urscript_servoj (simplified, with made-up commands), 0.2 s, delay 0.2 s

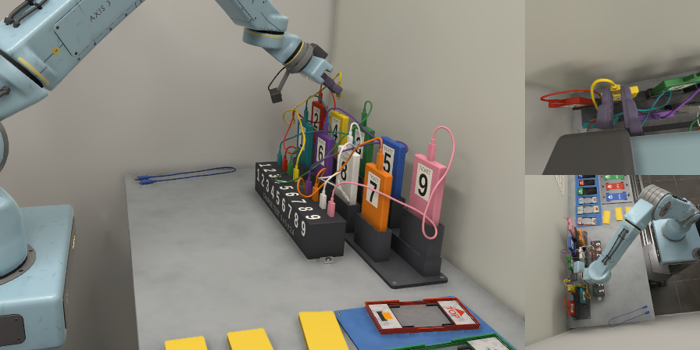R joints -22 45 18 79 -95 44 84, 716 323 1041, 80 -2 -61, -3 -100 0, 11. Torso joints 521. Base. Camera 254 -732 1212, 27 91 -31, 96 -27 3
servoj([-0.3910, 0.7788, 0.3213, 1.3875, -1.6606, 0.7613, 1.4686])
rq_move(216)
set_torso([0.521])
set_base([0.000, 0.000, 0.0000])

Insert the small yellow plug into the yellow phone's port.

servoj([-0.3875, 0.8074, 0.3152, 1.3996, -1.7652, 0.7316, 1.5758])
rq_move(255)
